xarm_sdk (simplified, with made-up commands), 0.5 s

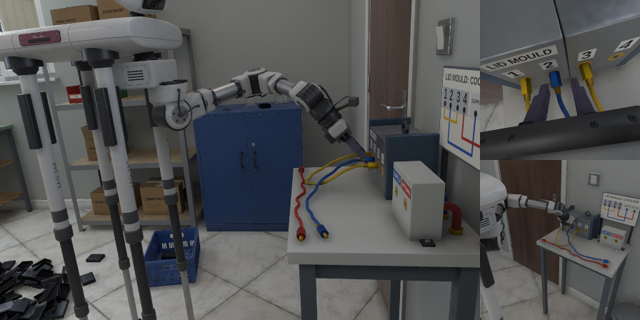R 838 -48 90, 64 0 -77, 0 -100 1, 34. Base. Camera 719 -1110 380, -22 94 -27, 98 20 -8
arm.set_servo_cartesian([837.8, -47.8, 90.4, 179.6, -40.0, 0.5])
arm.set_gripper_position(265)
base.move(0.0, 0.0, 0.0)

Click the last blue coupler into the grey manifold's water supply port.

arm.set_servo_cartesian([782.5, -148.5, 115.8, 179.3, -39.6, -21.7])
arm.set_gripper_position(350)
base.move(0.2, 0.0, 0.0)
